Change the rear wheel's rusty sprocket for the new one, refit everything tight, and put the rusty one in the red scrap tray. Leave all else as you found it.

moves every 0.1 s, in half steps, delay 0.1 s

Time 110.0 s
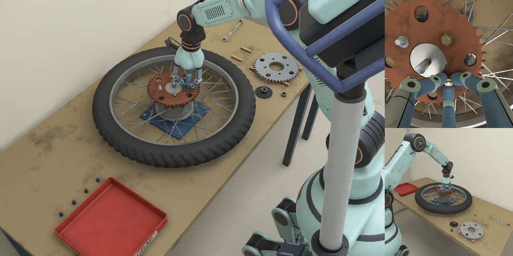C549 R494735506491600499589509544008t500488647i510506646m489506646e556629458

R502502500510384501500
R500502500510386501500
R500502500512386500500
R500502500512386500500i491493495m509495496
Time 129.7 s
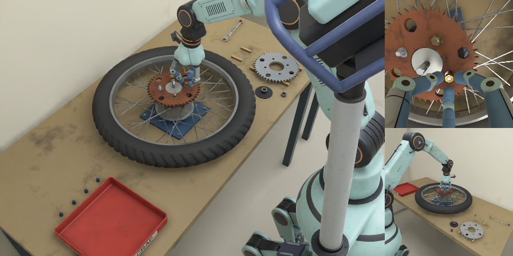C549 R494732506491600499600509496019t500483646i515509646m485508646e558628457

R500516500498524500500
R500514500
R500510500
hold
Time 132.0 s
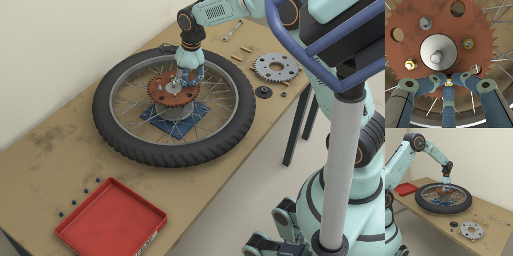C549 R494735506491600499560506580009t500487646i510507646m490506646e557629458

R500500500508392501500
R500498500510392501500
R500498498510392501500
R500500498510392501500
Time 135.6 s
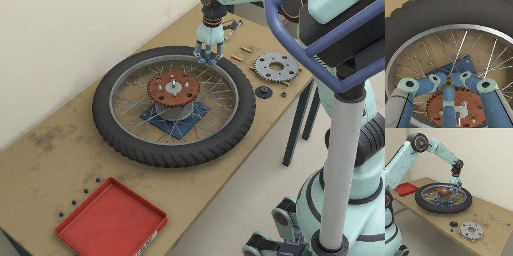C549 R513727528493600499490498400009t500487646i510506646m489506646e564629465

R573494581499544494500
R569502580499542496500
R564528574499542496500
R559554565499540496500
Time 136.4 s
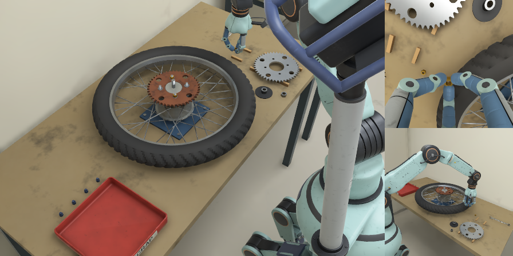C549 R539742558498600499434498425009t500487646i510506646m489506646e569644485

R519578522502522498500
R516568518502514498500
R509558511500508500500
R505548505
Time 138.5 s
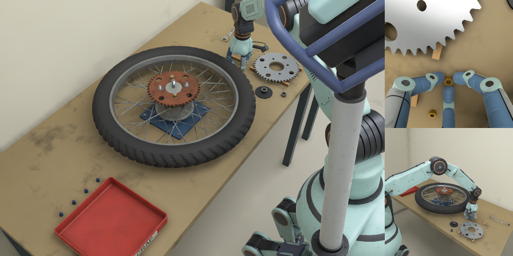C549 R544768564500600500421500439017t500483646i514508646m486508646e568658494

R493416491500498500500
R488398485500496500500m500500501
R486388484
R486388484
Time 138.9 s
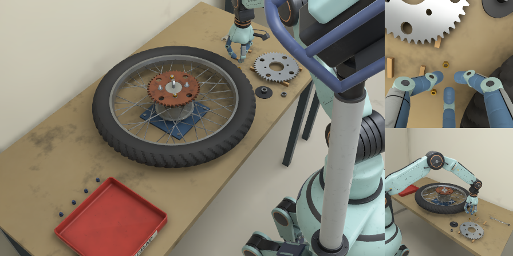C549 R542751562500600501422500437020t500482647i515509647m485509646e569648488

R483398480498504500500
R476412473500518500500
R464446458500552500500
R453474446500586502500
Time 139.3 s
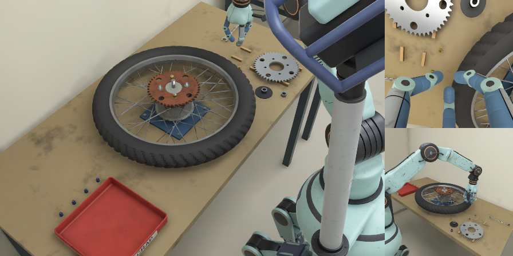C549 R538728557500600501419500442020t500482647i515509647m485509647e570638480

R446494441502604502500
R445502437502610502500
R445502437503610504500
R446502439503610506500
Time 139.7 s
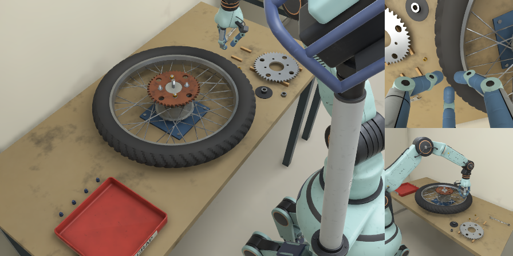C549 R527725544500600502401500511020t500482647i515509647m485509647e567632471

R446504439503610506500
R443502437501612506500
R445502437501610508500
R445502437503612508500
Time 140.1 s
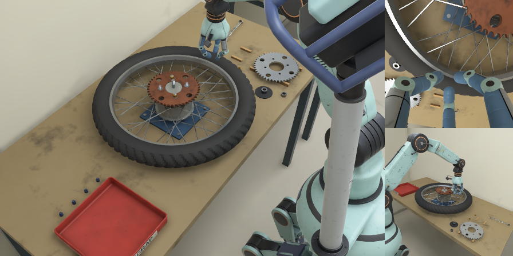C549 R515726530500600504442496581020t500482647i515509647m485509647e563629464

R445504437501612508500
R446504439501610508500
R446502439501610510500
R448502440501610510500
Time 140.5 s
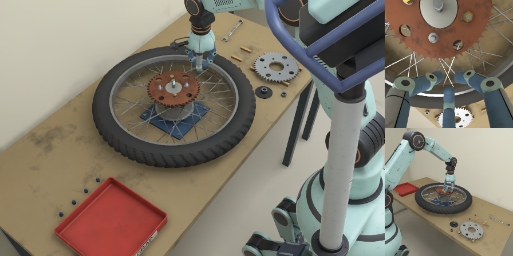C549 R503727516500600506522494597020t500482647i515509647m485509647e560627458

R452502442501614510500
R457504449501612510500
R460502455502612512500
R462502459502610512500
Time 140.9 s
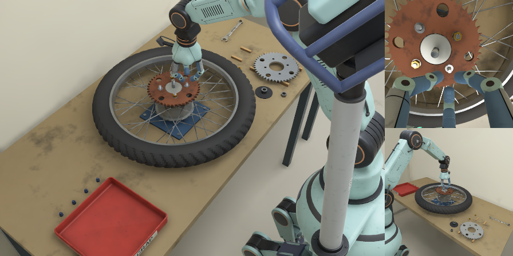C549 R493727504499600508587497549020t500482647i515509647m485509647e557627453

R469504464501582508500
R472508467501550506500
R479514477501522504500
R488518485
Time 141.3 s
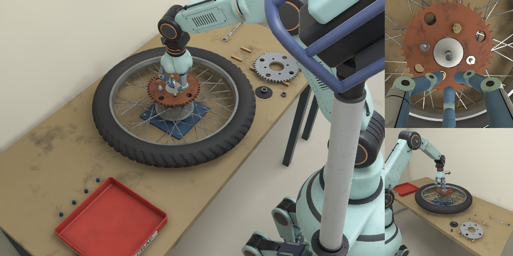C549 R486728495499599510599502489020t500482647i515509647m485509647e554627450

R495512495498498500500
hold
hold
hold
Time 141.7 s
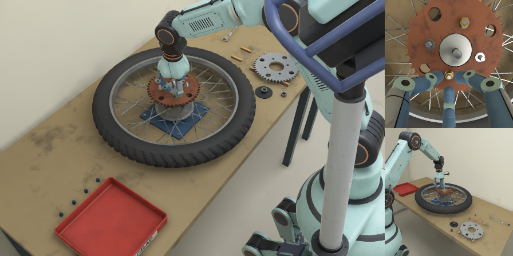C549 R484730493499600509599503487020t500482647i515509647m485509647e552628450

R502514500t500501500
R502526500
R500526500
R500518500
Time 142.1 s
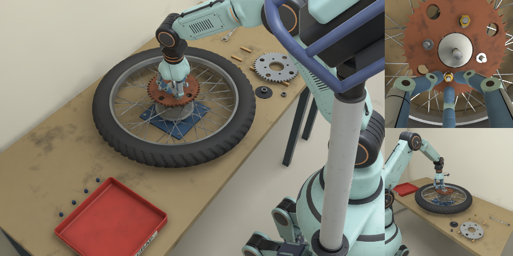C549 R484733493499600509599503487019t500482647i515509647m485509647e552629451

R500510500
hold
hold
R500504502t500506500i496497500m503498501
hold
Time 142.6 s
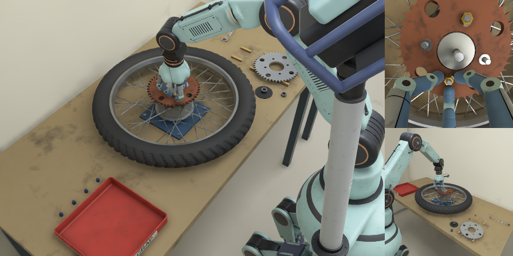C549 R484735493499600509599503487019t500483647i515509647m486509646e551630451

Rt500506500i496497500m503498501
Rt500500499i495497500m504497500
Ri499500500m504497500
Rm504497500
Rt500506498i495497497m502498498
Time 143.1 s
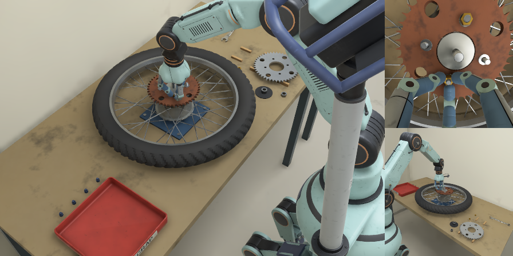C549 R484735493499600509599503487011t500485647i512507648m490506647e551629451

Rt500511496i489493494m507495495
Rt500514494i484491491m512492492
Ri485491491
R500502500502492500500
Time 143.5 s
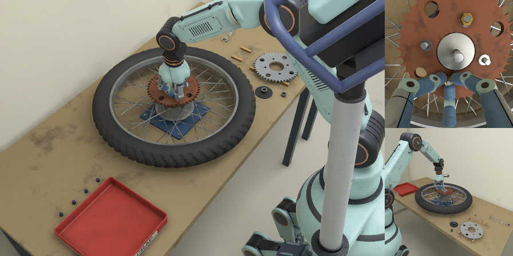C549 R484735493499600509599503487008t500487647i510506647m491506646e551630451

R500502500501454494500
R500502500501412490500
R500502500500392488500
R500504500500386488500i487489491m513493492
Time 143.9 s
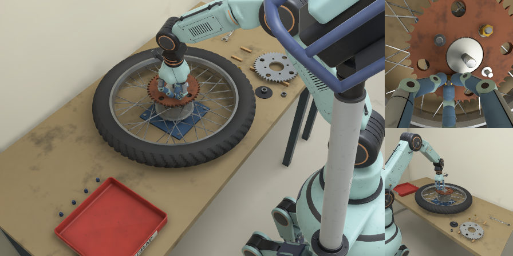C549 R484735493499600510595498531008t500488647i509507647m490506646e551630451

R500504500500386488500
R502504500500386488500
R502504500502388488500
R502504500502388488500
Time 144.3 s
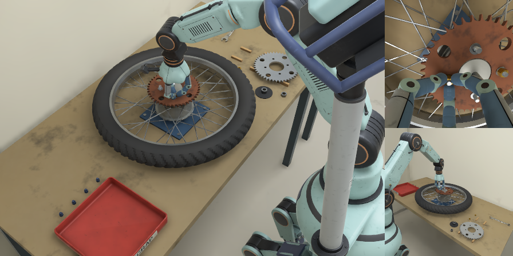C549 R484735493499600509538492592008t500488646i510507647m490506646e551630451

R502504498500386488500
R502504500500386488500t500510495m514492491
R500504500500386488500
R500502500502388488500
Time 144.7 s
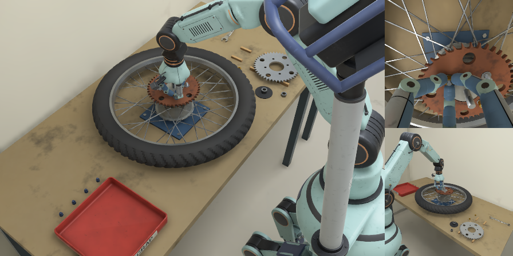C549 R484735493498600510455491589008t500489646i510507647m490507646e551629451

R500502500502388488500
R502504498502386488500
R502502498500388488500
R502502500500386488500t500510496i488488492m514493492
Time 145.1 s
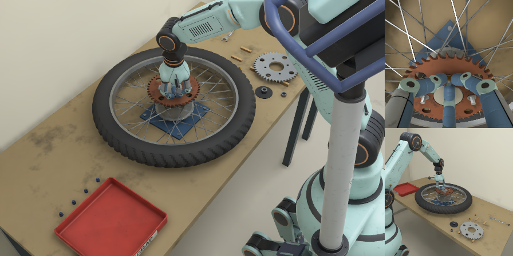C549 R484735493498599510403496525008t500488646i509507646m490507646e551629451

R502502500502386488500
R502502500502386488500m515493491
R502502500502386488500
R502502500502388488500
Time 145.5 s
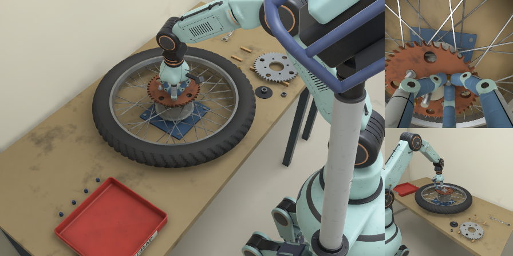C549 R484735493498600510418504443008t500488647i509506646m490507646e551629451

R502502500502386488500
R502502500500386486500
R502502500500388488500
R502502500502388488500
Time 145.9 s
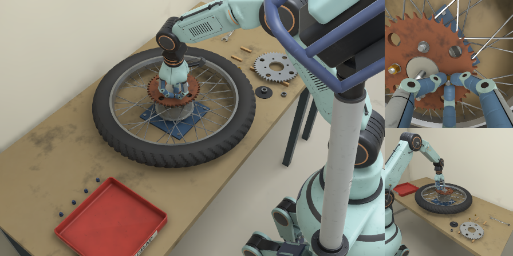C549 R484735493499600509490509401008t500487647i510506646m490507646e551630451

R502502500502388488500
R500502500501394490500
R500502500501434494500
R502502500502478498500
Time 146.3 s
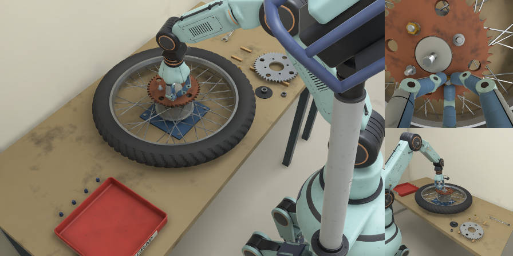C549 R484735493498600509563508423008t500487647i510505647m491507645e551629451

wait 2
Rt500506497i493495496m507496496
R500498502t500499500i499500500m501500500
R500490502t500498500i502501500m498501500
R500482500498508500500t500496500i504502500m497502500
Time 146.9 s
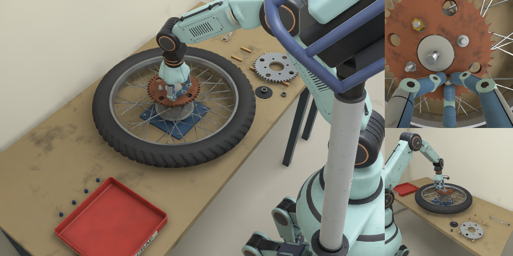C549 R484735493499599510566509426009t500486648i511506647m491507646e551629451

R500484500499548504500t500496499m497502499
R500494500499592510500i504502500m497501500
R500500500500610512500
R500500500498614512500i501501500m498500501
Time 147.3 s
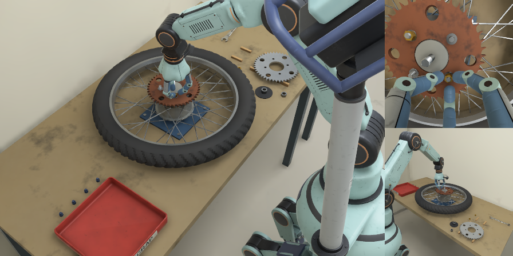C549 R484733493499600510536510407017t500482647i514508647m487509645e552629450

R500500500498614512500t500501500
R500500500499614510500
R500500500499612510500
R500500500498614512500m499500500
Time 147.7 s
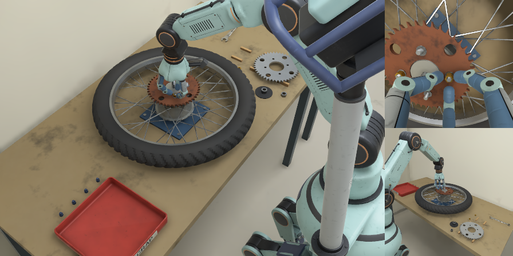C549 R484733493499600510452508413019t500482647i515508647m486508646e552629450

R500500500498616512500
R500500500498614512500
R500500500500612512500
R500500500500614512500
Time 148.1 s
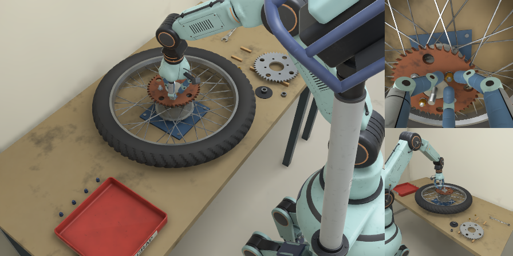C549 R484733493499600509402500481019t500483647i515508647m485508646e552629450

R500500500498614512500
R500500500498616512500
R500500500498614512500
R500500500500614512500
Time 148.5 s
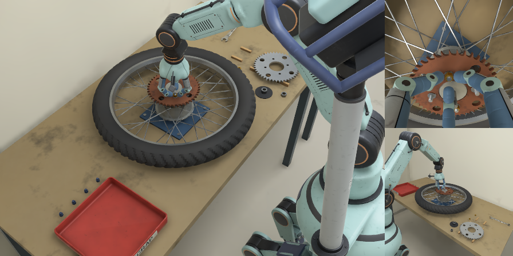C549 R484733493499600510422493563019t500483647i515508647m485508646e552628450

R500500500499614510500
R500500500498612512500
R500502500498614512500
R500500500500614512500
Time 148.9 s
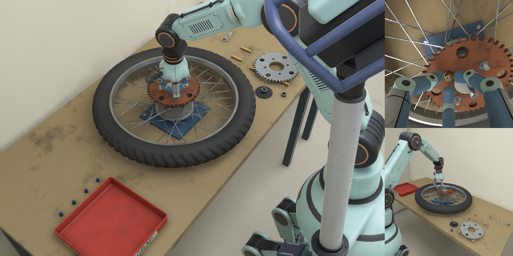C549 R484733493499600510498490600019t500483647i515508647m485508646e552629450

R500500500500616512500
R500500500498614512500
R500500500498614512500
R500502500499606510500
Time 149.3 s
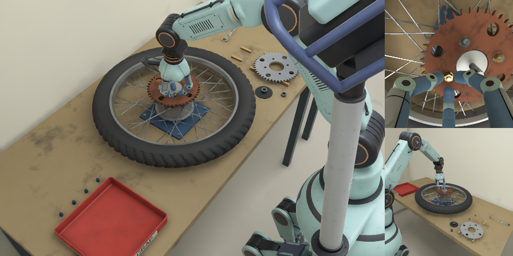C549 R484733493499600509575495565019t500483647i515508647m485508646e552629450

R500508500501566506500
R500516500500524502500
R500514500
R500508500
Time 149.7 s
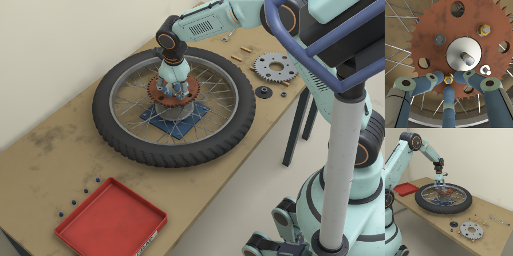C549 R484734493499600510598499520019t500483647i515508647m485508646e551629451

R500504500
hold
Rm499501501
hold
Rt500505500i495498500m503499501
Rm503498501
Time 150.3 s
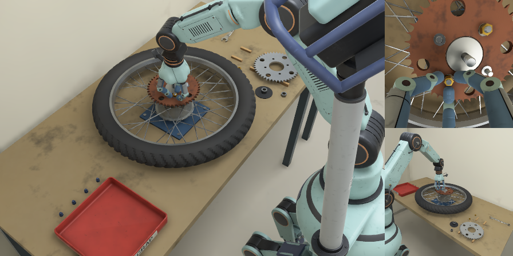C549 R484735493499600510598499520018t500483647i515508647m485508646e551630451

Rt500505500i495497500m504498501
Rt500501500m504498500
Ri499499499m504497500
Rt500502499i497498499m501499500
Rt500506497i493496496m504498497
